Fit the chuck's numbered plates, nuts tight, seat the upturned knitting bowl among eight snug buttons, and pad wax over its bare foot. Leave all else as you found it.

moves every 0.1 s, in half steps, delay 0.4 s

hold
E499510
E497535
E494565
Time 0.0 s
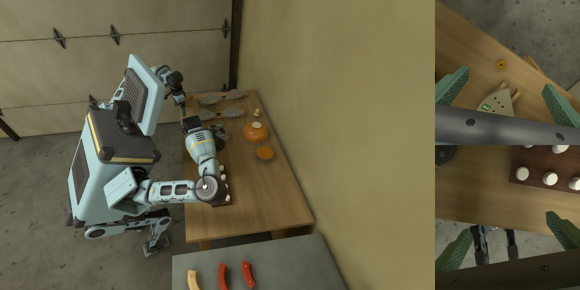C548 R470711421499600499552500414110e493668349 L439711512499600500448499585110e372669547

E492583
E492581
E495556
hold
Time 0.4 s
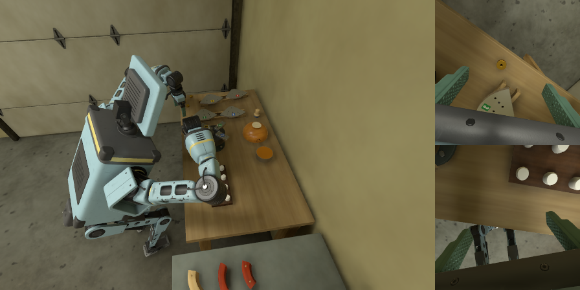C548 R470711421499600499552500414110e493668349 L439711512499600500448499585110e372669547

hold
hold
hold
hold
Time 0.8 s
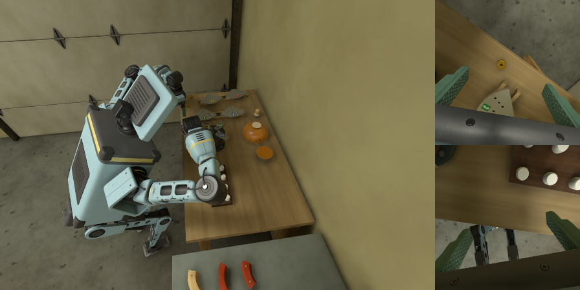C548 R470711421499600499552500414110e493668349 L439711512499600500448499586110e372669547

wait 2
R500492500e509520508 L500490500e507514504
R498476499e516534519 L498474499e513522506
R498462499e515532525 L499462502e519520504
R500450500e511520528 L499452502e519508500
R500450500e506506525 L500450500e515498498
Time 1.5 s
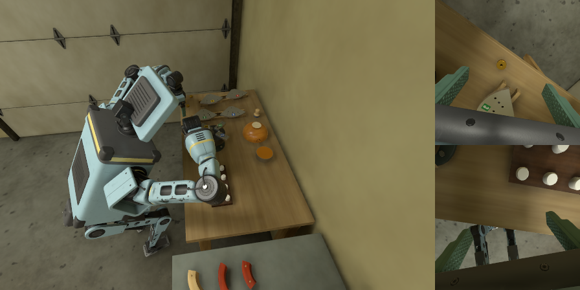C548 R470711421499600499552500414110e493668349 L439711512499600500448499586110e372669547

R500454500e502498520 L500454500e514490497
R500458500e500494519 L500458500e512488496
R500460500e498488515 L500460500e513492494
R500466500e497476505 L500466500e511488493
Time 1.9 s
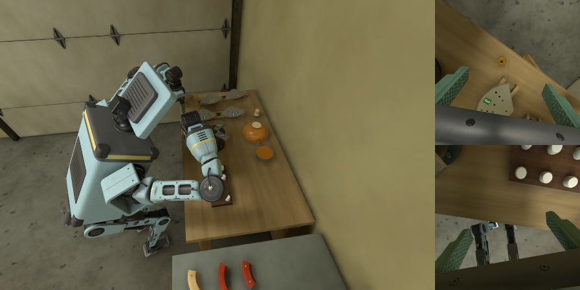C548 R469703421500600500552500414110e496674354 L439702512499600500448500586110e375673548

R502478501e497474498 L502478501e500482496
L502494501e498490499
hold
hold
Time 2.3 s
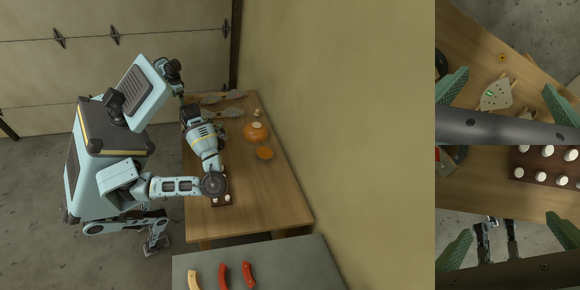C548 R469693421500600499552500414110e496673357 L439693512499600500448500586110e378670547

hold
hold
B501501499
B505505493
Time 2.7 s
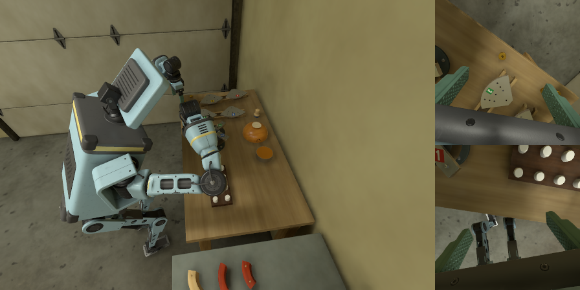C548 R470691421499600499552500414110e495670357 L439690512499600500448500586110e378669547

B512511482
B519517471
B526523461
B532527454
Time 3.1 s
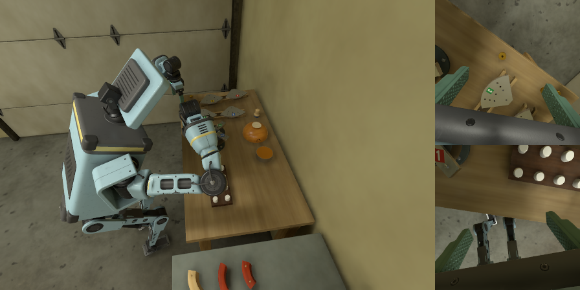C548 R470690421500600499552500414110e495670357 L439690512499600500449500586110e379668547

B536530448
B537531446
B537532445
B536531448
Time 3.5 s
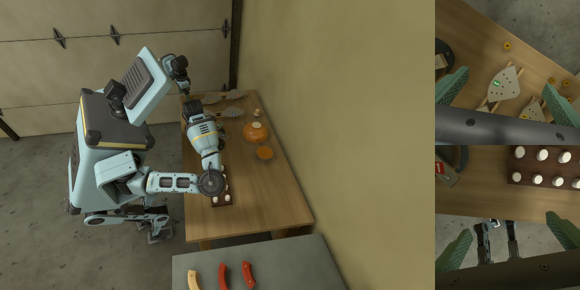C548 R473690422500600500545500411110e494670357 L450690515499600500456500590110e393668555

B533528451
B528524458
B522519467
B515513477
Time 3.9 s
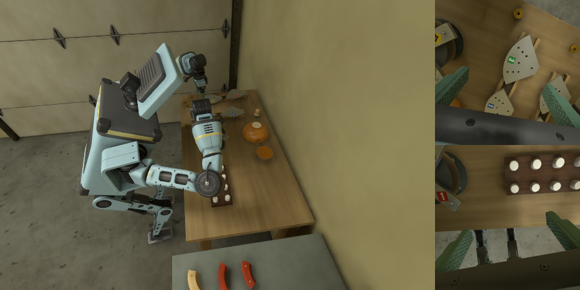C548 R482690424499600500530500405110e492670356 L475690520499600500470500596110e424668567

B507507488
hold
hold
hold
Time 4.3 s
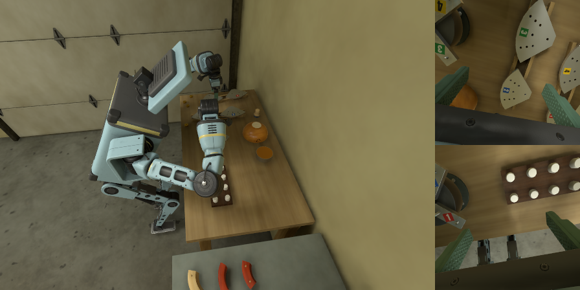C548 R490690424499600500517500401110e490670355 L494690520499600500483500599110e450668574

hold
hold
hold
hold
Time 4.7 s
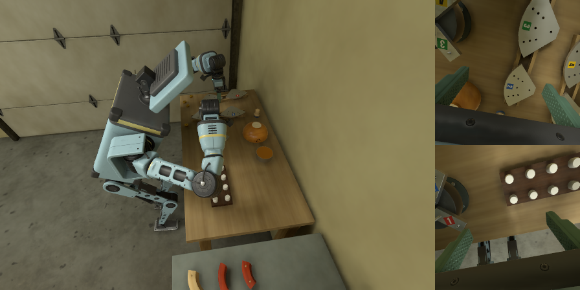C548 R490690424499600500515500401110e489670355 L497690519499600500485500599110e454668575

R500476498e498478500 L515514508500506500500e495494503
R501456490e491456491 L530528519500514500500e493494507
R510460461e470448457 L544542529500520500500e493490509
R519478430e449456425 L555552535500524500500e491484507
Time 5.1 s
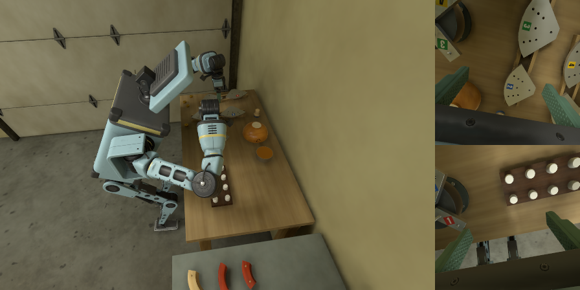C548 R490690424499600500515500401110e489670355 L497690520499600500485500599110e454668575

R526498407e433470409 L563558538500526498500e500498500
R527514401e427484410 L563560538500528498500e509516493
R527520399e424494416 L565562538500528500500
R527520401500500498500e432508431 L565562540500528500500
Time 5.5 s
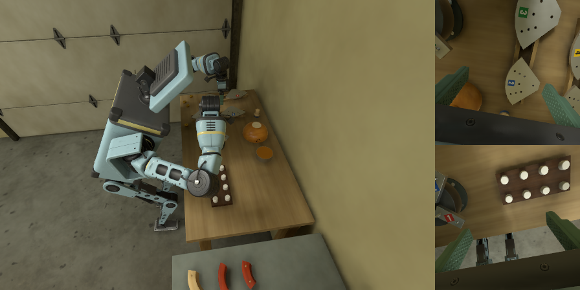C548 R492683418499600499515499401110e486662351 L504697524499600500497500600110e452667576

R525520403 L559562537500528498500
R524520407 L552562532500526498500
R520516424 L535556522500518498500
R514512446 L519546511500510498500
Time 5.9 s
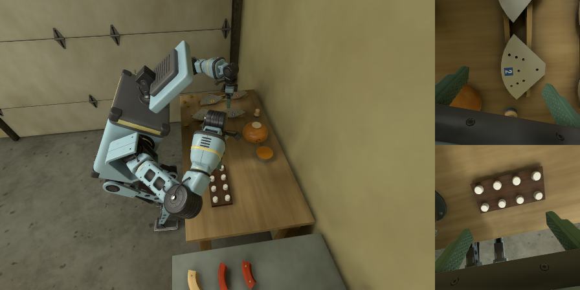C548 R498686397499600500515500401110e471658332 L518710533499600500517500599110e454669574

R506506473 L507524505
R501502490
L500500498500500500500
hold
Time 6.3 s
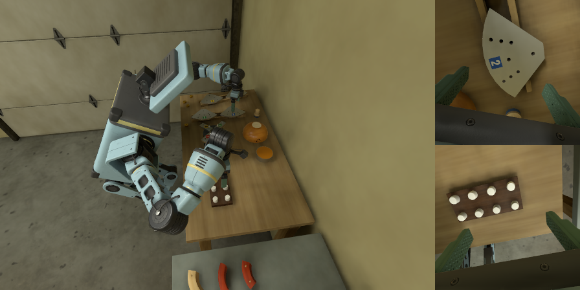C548 R502690379500600501515501401110e460663322 L528723538500600500533500594110e457675571

L500504500
L502520500
L504540501
L504550499502500500500
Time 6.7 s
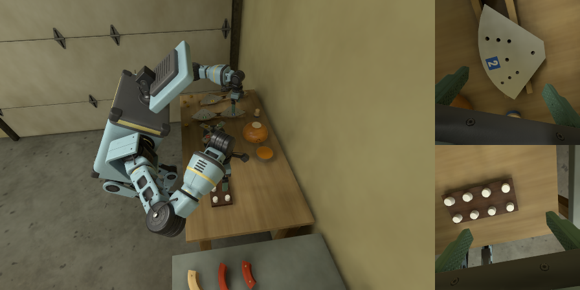C548 R503690376500600500515500401110e458665320 L528725539500600500534500594110e458676571

L502548498
L496536501
L491526503
L487518504e490500511
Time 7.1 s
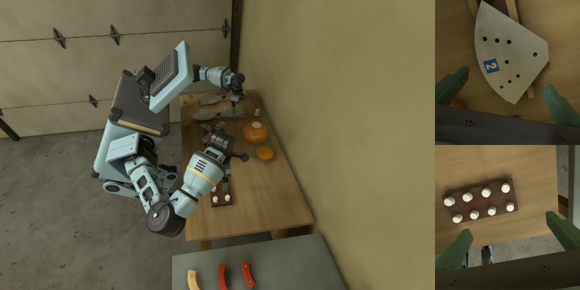C548 R503690377500600500515500401110e458665321 L529731539500600500534500594110e458678571

L485514506
L489508504
hold
hold
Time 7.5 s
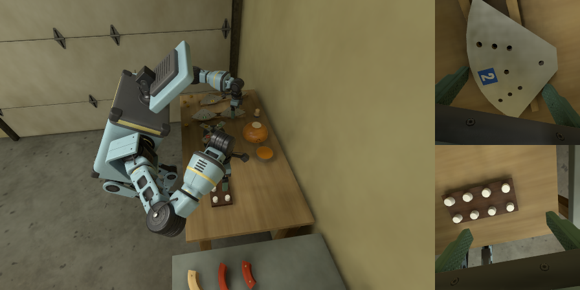C548 R503690377500600500515500401110e458665321 L528738539500600501534499594110e457682571

L500500500500500502460
L500500500500500502460
L500500500500500500460
L500500500500500500490
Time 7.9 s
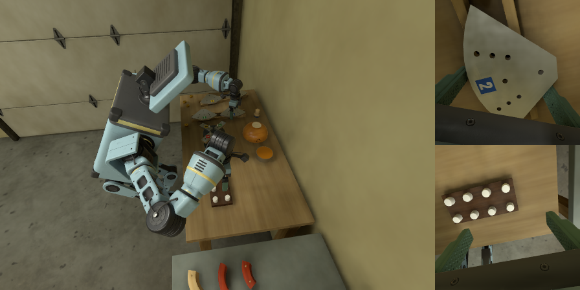C548 R503690377500600500515500401110e458664321 L526739540500600501534499594110e456682573

L500500500500500500490
L500500500500500500490
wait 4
L500476498
L499450494500496500500
L497424477500488500500
L492414460500482500500
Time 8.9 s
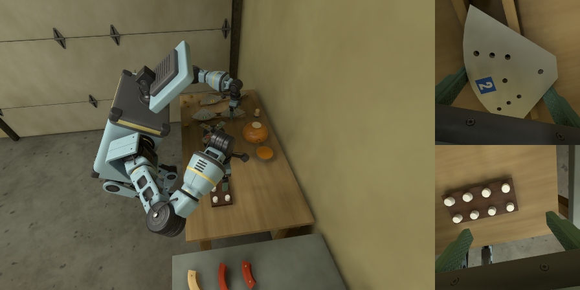C548 R503690377500600500515500401110e458664321 L526740540500600501534500594108e456682572

R500500500 L490408448500478500490
L488410446500476500500e515456482
L487414437500476500500e518458476
Re498496500 L486424429500476500500e521462469
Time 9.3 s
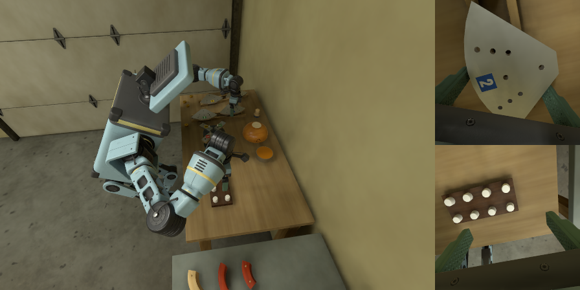C548 R503690377500600500515500401110e458664321 L526731538500600501530500595106e456679572

L482444416498476500500e523468465
L482466406498476500500
L481488400500474502500
L479494396500474502500
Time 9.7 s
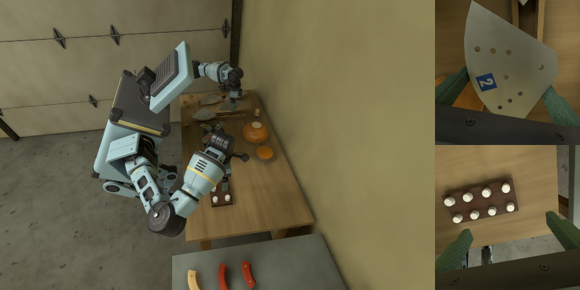C548 R503690377500600500515500401110e458665321 L523712526500600501513499599105e460670568

L479498396500476500500
L479498396500476500500e527490443
L479498398498476500500e528488435
L479498396498476500500e524490435
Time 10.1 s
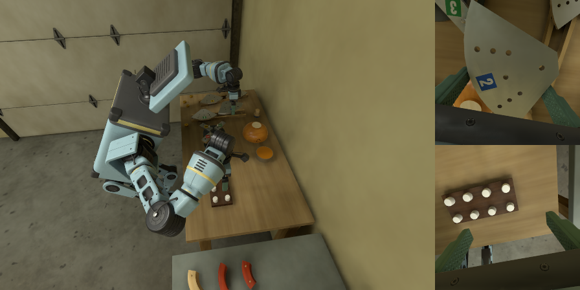C548 R503690377500600500515500401110e458664321 L519703506500600501494499600105e466666559

L481500400500476500500
L482504408500478500500
L486514431498484500500
L490520456498490500500
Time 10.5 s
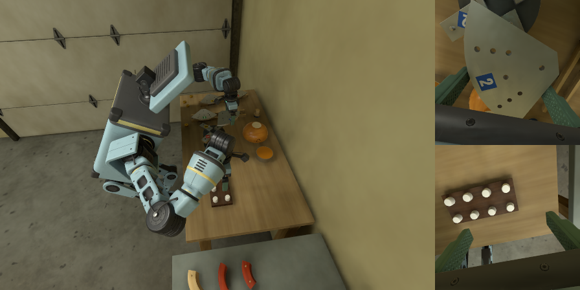C548 R503690377500600500515500401110e458664321 L514703483500600501475499597105e472664546

L495514481
L499504496
L500498500500500502500
L500498500
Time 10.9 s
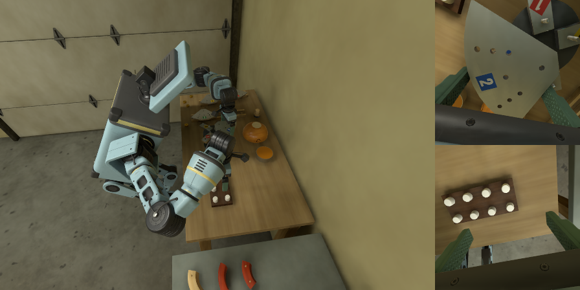C548 R503690376500600500515500401110e458664321 L510705464500600501460499592105e476664532

hold
hold
L502502500
L504506501500500502500
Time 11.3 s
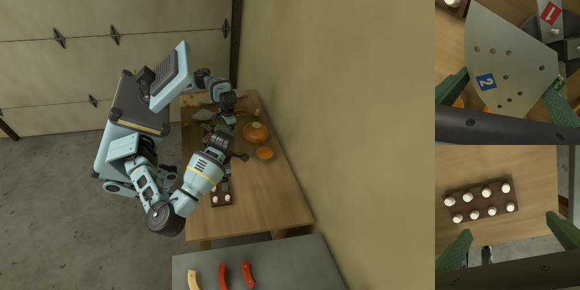C548 R503690377500600500515500401110e458664321 L510707462500600500458500591105e477665530

L506508501
L504508503500500502500
L502506502
L500504500
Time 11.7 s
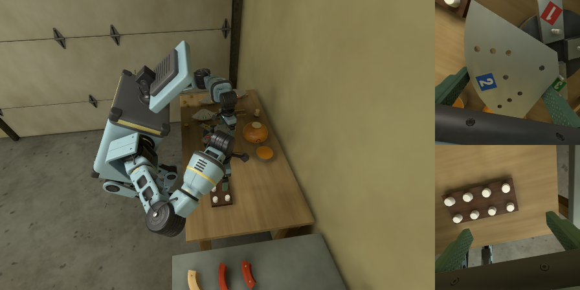C548 R503690377500600500515500401110e458664321 L510708461499600500458499591105e477665530

hold
L500502500
L500502500
L500504500
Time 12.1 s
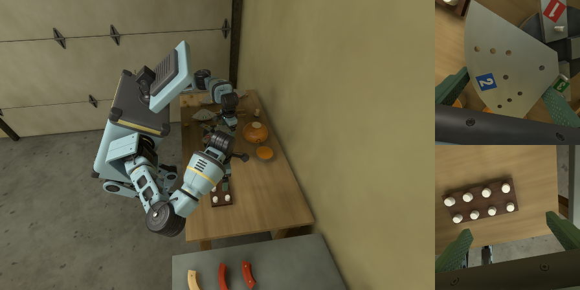C548 R503690377500600500515500401110e458664321 L511710462498600500458499591105e477666530

L500504500
hold
hold
hold
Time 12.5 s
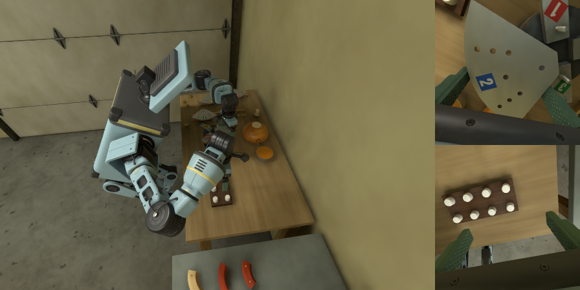C548 R503690377500600500515500401110e458664321 L511710462498600500458499591105e477667530

L500502500
L500506500
L500508500
L500510500
L498510500
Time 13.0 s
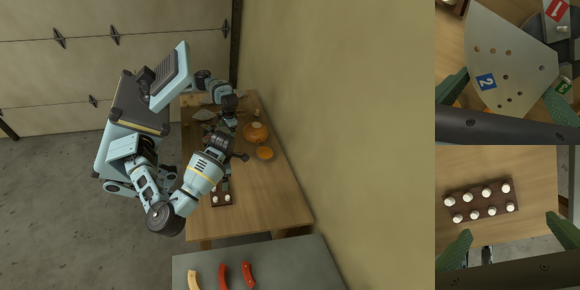C548 R503690377500600500515500401110e458664321 L511711462498600500458499591105e477667530

L498510500
L500510500
L500510498e500500500
L500508498e500500500
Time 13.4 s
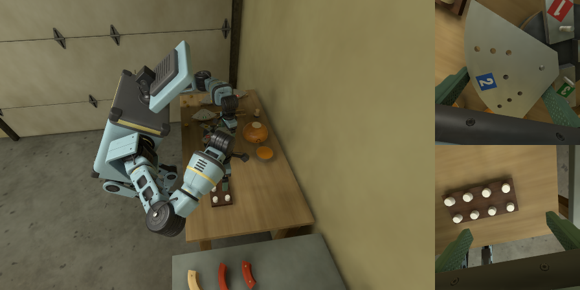C548 R503690377500600500515500401110e458664321 L511713462498600500458499591105e477669530

Le500500500
hold
hold
L498500500500500500510
